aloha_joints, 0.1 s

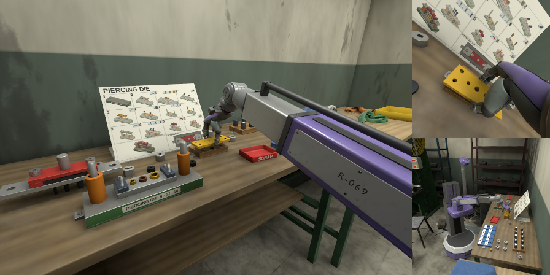R joints -34 103 141 6 -65 -9, 630 429 57, 2 2 -100, 74 67 3, 51, tips 15 14 123, 23 80 123, 6 81 123, -8 29 64, -17 31 56. Torso joints 471. Base. Camera -104 337 323, 93 14 -33, 15 -99 0
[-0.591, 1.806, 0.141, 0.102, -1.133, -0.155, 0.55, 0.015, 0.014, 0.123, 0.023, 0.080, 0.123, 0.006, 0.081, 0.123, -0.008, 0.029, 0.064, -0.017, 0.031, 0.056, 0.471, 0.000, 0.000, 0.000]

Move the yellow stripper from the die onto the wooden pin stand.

[-0.592, 1.793, 0.141, 0.103, -1.130, -0.155, 0.39, 0.020, 0.063, 0.100, 0.021, 0.051, 0.117, 0.006, 0.054, 0.114, -0.009, 0.029, 0.062, -0.017, 0.031, 0.057, 0.471, 0.000, 0.000, 0.000]
